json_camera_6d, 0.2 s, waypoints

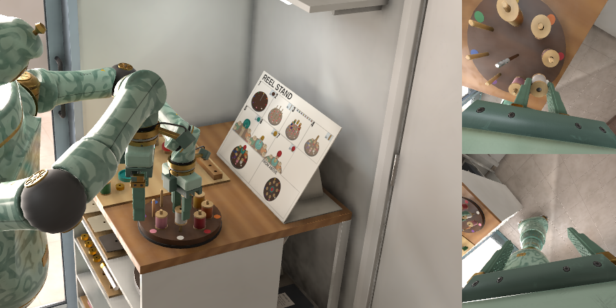R -168 79 1354, -5 88 47, 5 48 -88, 110. L -126 145 1830, -4 88 48, 61 40 -68, 31. Base. Camera 1086, 5 -88 -47
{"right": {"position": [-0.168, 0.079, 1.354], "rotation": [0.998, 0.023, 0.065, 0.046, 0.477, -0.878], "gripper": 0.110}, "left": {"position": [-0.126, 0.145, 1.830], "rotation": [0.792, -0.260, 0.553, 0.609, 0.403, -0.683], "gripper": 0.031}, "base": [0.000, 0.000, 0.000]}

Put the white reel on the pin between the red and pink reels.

{"right": {"position": [-0.168, 0.079, 1.354], "rotation": [0.998, 0.024, 0.065, 0.046, 0.476, -0.878], "gripper": 0.110}, "left": {"position": [-0.127, 0.165, 1.840], "rotation": [0.787, -0.267, 0.556, 0.615, 0.402, -0.678], "gripper": 0.021}, "base": [0.000, 0.000, 0.001]}
